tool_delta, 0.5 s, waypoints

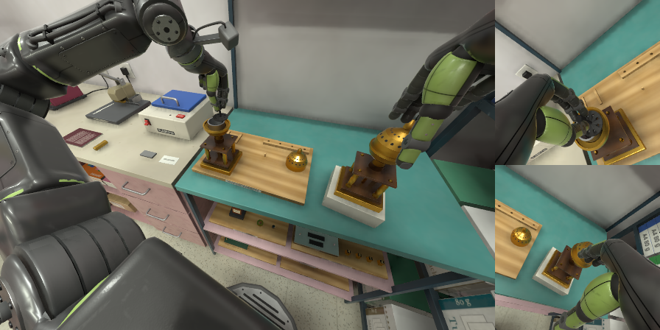R 211 130 186, 0 100 0, 50 0 87, 96, tips 15 -12 123, 21 106 124, 4 106 125, -13 107 122, -28 104 102. L -79 212 433, 0 100 2, -35 2 -94, 4, tips 15 -37 124, 24 -56 125, 6 -56 125, -10 -43 56, -22 -42 51. Camera 1326, 0 72 69, 100 0 0

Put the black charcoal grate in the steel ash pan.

R499500500500500500500 L487498513498499500496t501490497i498506498m500506497r500500500l500500500
